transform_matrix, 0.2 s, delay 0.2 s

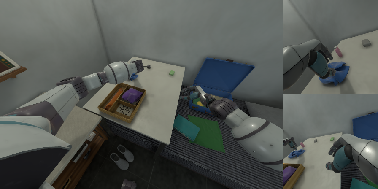R 705 -79 176, 14 75 -65, 99 -10 9, 34, tips 22 31 154, 29 85 155, 6 85 154. L 917 409 126, 29 25 -92, -68 -63 -39, 35, tips 21 -30 153, 30 -86 154, 6 -86 154. Base. Head 22 49. Camera 173 29 689, 61 25 -75, 37 -93 0
right matrix: -0.003 0.990 0.140 0.705 0.655 -0.104 0.748 -0.079 0.755 0.094 -0.648 0.176; gripper: 0.034; thumb: 0.022 0.031 0.154; index: 0.029 0.085 0.155; middle: 0.006 0.085 0.154
left matrix: 0.674 -0.678 0.294 0.917 -0.738 -0.626 0.251 0.409 0.014 -0.386 -0.922 0.126; gripper: 0.035; thumb: 0.021 -0.030 0.153; index: 0.030 -0.086 0.154; middle: 0.006 -0.086 0.154
base: 0.000 0.000 0.000
head: 0.383 0.849

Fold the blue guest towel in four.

right matrix: -0.004 0.990 0.140 0.705 0.654 -0.104 0.749 -0.079 0.756 0.094 -0.647 0.176; middle: 0.006 0.086 0.154
left matrix: 0.809 -0.501 0.309 0.947 -0.588 -0.688 0.426 0.380 -0.001 -0.526 -0.851 0.097
